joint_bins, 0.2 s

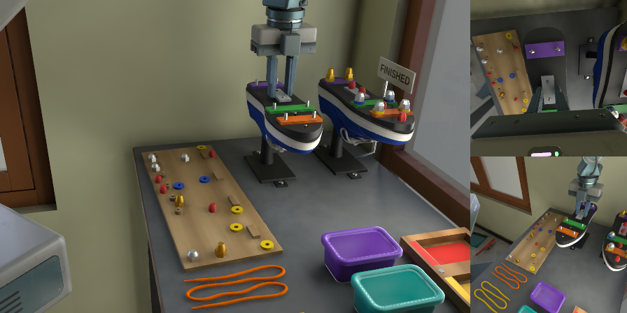R joints 17 45 7 73 -6 61 -58, 671 -138 947, 1 0 -100, 75 -66 1, 23. Torso joints 511. Base. Camera -107 -527 1229, 76 47 -44, 54 -84 3

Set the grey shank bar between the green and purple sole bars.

128 129 128 129 128 127 128 0 128 128 128 128
